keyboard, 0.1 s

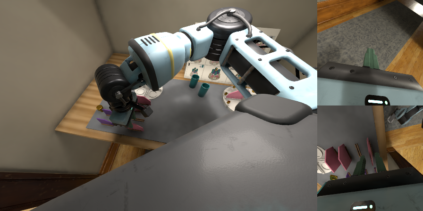R -109 389 186, 0 100 0, -18 0 -98, 28. L -125 901 -436, 34 57 -74, -91 0 -42, 0. Base. Head -25 56. Camera 1290, 0 83 56, 100 0 0

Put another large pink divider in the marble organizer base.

R> f10 q1
